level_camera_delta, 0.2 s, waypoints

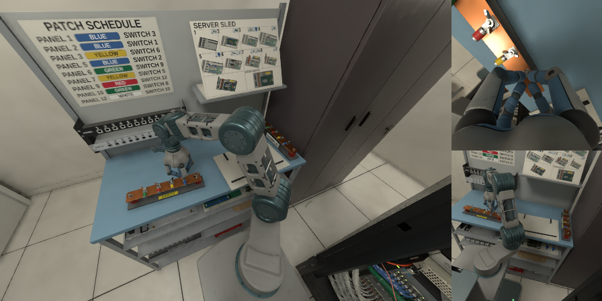R -205 571 431, 0 100 0, 84 0 55, 14, tips 0 -16 157, 16 0 157, 0 17 157, -16 0 157. Base. Camera 672, 0 70 71, 100 0 0

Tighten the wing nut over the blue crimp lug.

R500500500500440500492t500505500i496500500m500495500r505500500 B500500500
